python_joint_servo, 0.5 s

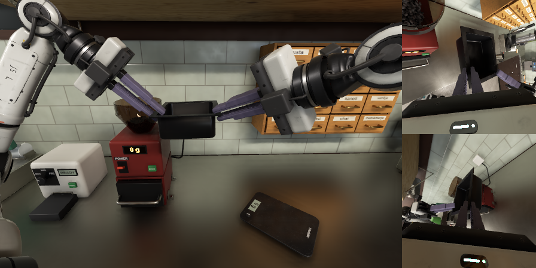R joints 101 -2 -68 74 -76 48 -119, 442 287 404, 6 91 -40, 31 -40 -86, 9. L joints 136 94 -79 103 -65 102 -110, 366 428 391, 59 -37 -72, 50 -53 69, 12. Torso joints 400. Camera 138 64 506, 67 63 -38, 69 -73 0
right.servo_j([1.756, -0.028, -1.193, 1.291, -1.318, 0.831, -2.085])
right.gripper.move(0.009)
left.servo_j([2.366, 1.633, -1.380, 1.794, -1.129, 1.777, -1.914])
left.gripper.move(0.012)
torso.move(0.400)

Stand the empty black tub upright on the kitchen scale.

right.servo_j([1.684, 0.218, -1.268, 1.570, -1.446, 0.748, -1.941])
right.gripper.move(0.000)
left.servo_j([2.243, 1.600, -1.459, 1.933, -1.123, 1.538, -1.925])
left.gripper.move(0.000)
